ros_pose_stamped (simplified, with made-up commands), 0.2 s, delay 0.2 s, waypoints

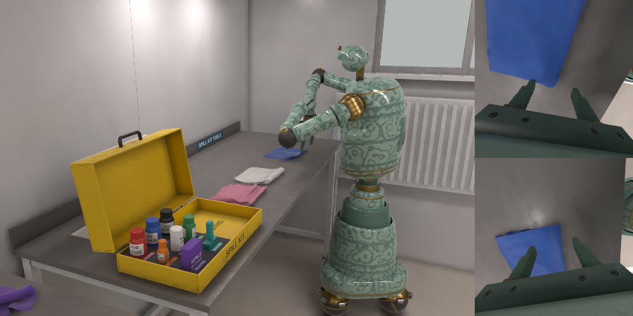R 373 -58 68, 9 0 -100, -100 2 -9, 70. L 378 107 66, 8 1 -100, -100 1 -8, 70. Base. Camera -260 2138 667, 41 -86 -30, -90 -43 -1
right_pose: {position: {x: 0.3727, y: -0.0576, z: 0.0676}, orientation: {x: -0.700, y: 0.713, z: -0.030, w: 0.033}}
right_gripper: {position: 0.0704}
left_pose: {position: {x: 0.3780, y: 0.1073, z: 0.0657}, orientation: {x: -0.704, y: 0.709, z: -0.027, w: 0.032}}
left_gripper: {position: 0.0695}
base: {forward: 0.0000, left: 0.0000, turn_left: 0.000}

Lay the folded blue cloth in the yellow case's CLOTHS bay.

right_pose: {position: {x: 0.3713, y: -0.0607, z: 0.0442}, orientation: {x: -0.693, y: 0.721, z: -0.012, w: 0.018}}
left_pose: {position: {x: 0.3832, y: 0.1003, z: 0.0435}, orientation: {x: -0.696, y: 0.717, z: -0.012, w: 0.016}}
base: {forward: 0.0000, left: -0.0005, turn_left: 0.000}
